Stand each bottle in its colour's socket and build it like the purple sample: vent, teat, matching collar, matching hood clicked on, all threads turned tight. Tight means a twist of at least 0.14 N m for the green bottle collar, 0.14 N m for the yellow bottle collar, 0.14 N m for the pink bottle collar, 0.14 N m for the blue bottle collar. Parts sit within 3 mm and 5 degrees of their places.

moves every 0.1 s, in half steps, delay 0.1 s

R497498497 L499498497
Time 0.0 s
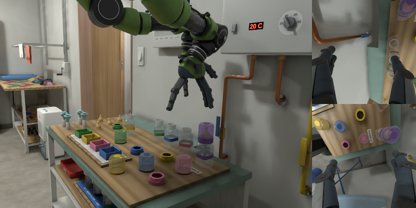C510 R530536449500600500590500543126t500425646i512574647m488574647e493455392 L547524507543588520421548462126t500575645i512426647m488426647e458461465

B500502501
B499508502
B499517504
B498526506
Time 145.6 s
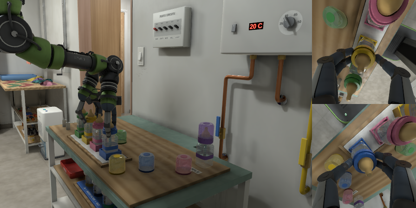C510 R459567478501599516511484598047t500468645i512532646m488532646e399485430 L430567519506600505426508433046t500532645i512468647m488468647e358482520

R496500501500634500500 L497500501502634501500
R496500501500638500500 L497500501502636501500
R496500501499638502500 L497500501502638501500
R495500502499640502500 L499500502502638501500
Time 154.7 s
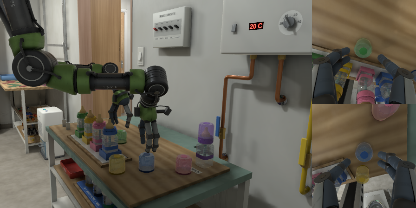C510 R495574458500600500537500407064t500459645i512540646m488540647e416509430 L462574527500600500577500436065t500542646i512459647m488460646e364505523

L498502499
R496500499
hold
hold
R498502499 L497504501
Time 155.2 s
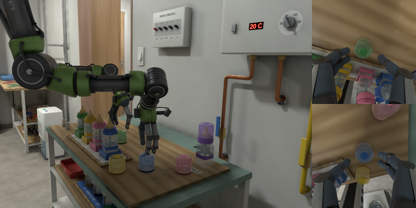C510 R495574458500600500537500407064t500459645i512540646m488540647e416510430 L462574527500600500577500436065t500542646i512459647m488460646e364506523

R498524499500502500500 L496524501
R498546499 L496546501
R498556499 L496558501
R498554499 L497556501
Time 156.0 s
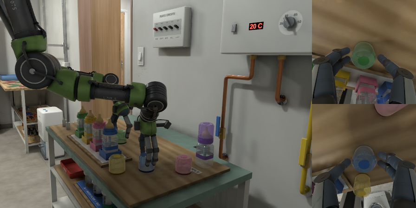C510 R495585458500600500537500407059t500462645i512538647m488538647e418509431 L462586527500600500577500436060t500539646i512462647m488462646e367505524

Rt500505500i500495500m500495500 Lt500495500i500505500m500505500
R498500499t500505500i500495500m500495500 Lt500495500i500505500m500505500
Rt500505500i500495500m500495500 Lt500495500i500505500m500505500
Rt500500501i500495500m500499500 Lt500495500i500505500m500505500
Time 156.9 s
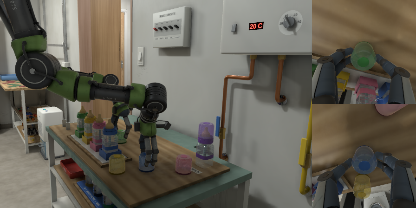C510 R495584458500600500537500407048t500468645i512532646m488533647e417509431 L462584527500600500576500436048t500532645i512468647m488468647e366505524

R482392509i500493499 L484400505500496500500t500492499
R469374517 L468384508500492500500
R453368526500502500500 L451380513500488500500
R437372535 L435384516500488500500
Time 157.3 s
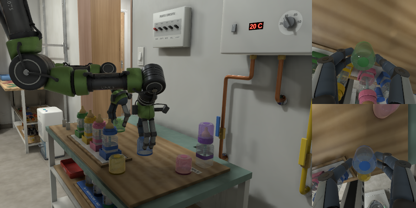C510 R491566460500600500536500407047t500468645i512532646m488532647e412510430 L458568528500600500579500438046t500532645i512468647m488468647e359508523

R424380543 L421392519502486501500
R413390548498502499500 L410402522501484503500
R405400554 L400412525501484503500
R395416559 L393420527499482502500
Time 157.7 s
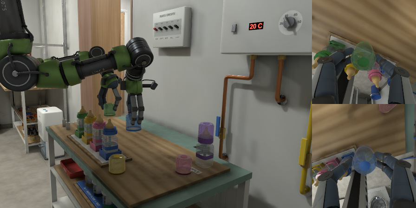C510 R479548467501600499535499406046t500468645i512531646m488532647e403511430 L445551532500600500583500445046t500532645i512468647m488468647e348510521

R387434565499504502500 L386430529499482502500
R395470559 L380444530499480502500
R419518546 L375460531501478503500
R448552529 L389490527501480503500
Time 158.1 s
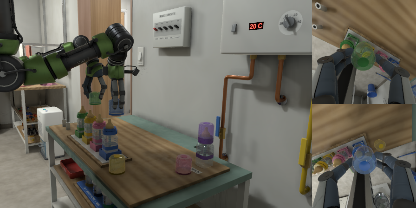C510 R463541477501600498534498406046t500468645i512531646m488532647e394511426 L427541536500600500589500454046t500532645i512468647m488468647e333511518

R474564514 L417528520501482503500
R488554504 L449554512
R497534501 L475560506
L489548501
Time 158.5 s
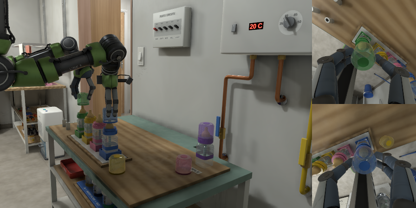C510 R459550479500600499534499406047t500468645i512532646m488532647e390511424 L416547539499600500592501461046t500532645i512468647m488468647e323511513

R499506497 L496530499
R499502497 L496516499
hold
R498500499
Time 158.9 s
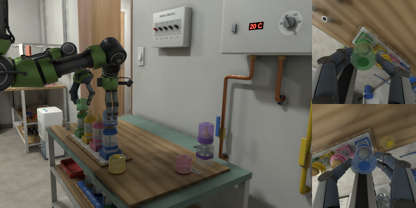C510 R459551479500600499534499406048t500467646i512532647m488532647e390511424 L416551539499600500592501461047t500532646i512468647m488468647e322511513

hold
L500500500500498500500
hold
hold
hold
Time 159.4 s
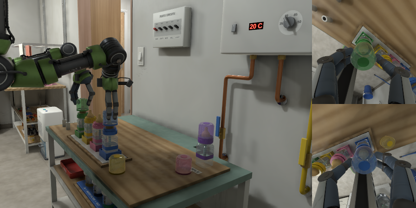C510 R459551479500600499534499406048t500467646i512532647m488532647e390511424 L416552539499600500593501462048t500533646i512468647m488468647e322511513

hold
hold
R499500497 L499500497
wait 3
R496502499502500501500t500506498i500496499m500495499 L496502499498500499500t500494499i500505499m500505499
R496504499t500502500i500499500m500498500 L494504500t500498500i500502500m500502500
R496508499501500503500t500500501i500501500m500501500 L494506500t500501500i500499500m500499500
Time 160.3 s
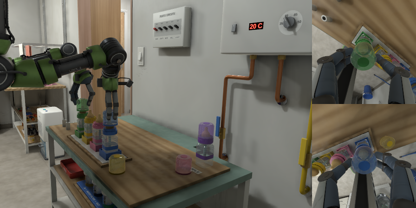C510 R459551479500600499534499406049t500467645i512532647m488532647e390511424 L416552539499600500593501462048t500533646i512467647m488467647e322511513

R496510499501502503500t500500501i500499500m500499500 L496510501498502499500
R498512499502506501500t500501500i500499500m500499500 L498512499498506499500
R498514499500514500500i500499500m500499500 L498512499500514500500t500499500i500501500m500501500
R498512499500530500500 L498512499500530500500
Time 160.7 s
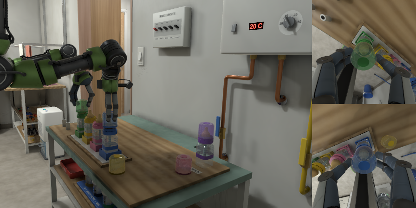C510 R459553479499600500532500405051t500465646i512533647m488533647e389511424 L415554539499600499592501461051t500534646i512466647m488466647e322511513

R498510499500544500500t500502499 L498510499500544500500
R498506499500556500500 L498508499500556500500t500498500
R498508499501560498500i500498500m500498500 L499506497500560500500
R498506499501556498500 L499506497501556498500m500502500
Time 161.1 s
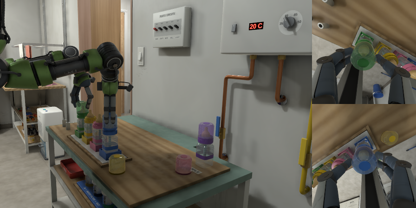C510 R459555479498600500509500400050t500466645i512533647m488533647e385510422 L415555539498600499580501440051t500534646i512466647m488466647e325511514

R499506497501548498500t500506499i500495499m500495499 L499506497500548500500t500494499i500505499m500505499
R499508497501532498500t500518495i500486497m500486497 L496510499500532500500t500481495i500515497m500514497
R498512499t500529490i500478494m500477494 L498512499500518500500t500470489i500524493m500523493
R498518499t500532488i500475493m500474493 L498518499t500468487i500526492m500526492
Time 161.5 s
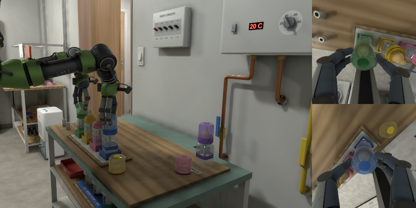C510 R459556479499600500484500401047t500468645i512532646m488532647e382510419 L415557539499600500563501422047t500532645i512467647m488467647e328511515

R498522499500502500500i500474492m500473492 L496522499t500468488i500527492m500527493
R499528497 L496528499t500469488m500527493
R499534497 L496534499
Rt500531489i500475493m500474493 Lm500526493
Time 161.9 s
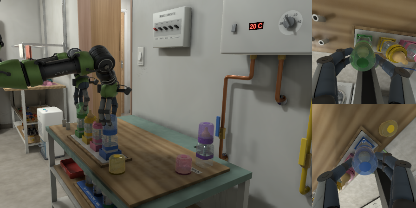C510 R459557479500600501482501402046t500469644i512531646m488532646e382510419 L415558539500600501561501421046t500530644i512468646m488468646e328511515

R499528497 L496528499
R499508497 L496508499
R499486497 L496486499
R500476500 L496476499
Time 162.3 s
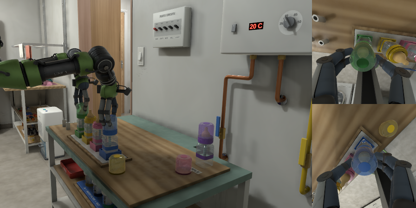C510 R459557478500600500482500402046t500468644i512531645m488531646e382510419 L415557539499600501561501421046t500531644i512468646m488468646e328511516

R500470500 L498470499
R498472499
L497484497
L497492497
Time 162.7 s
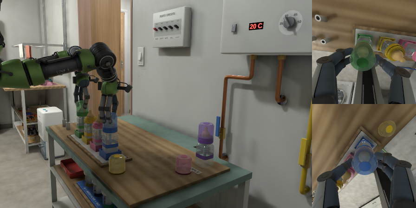C510 R459554479499600500482500402046t500469644i512531646m488532646e382510419 L415554539498600500561501421046t500530644i512468646m488468646e329512516

hold
hold
L498498499498500499500
L498498499
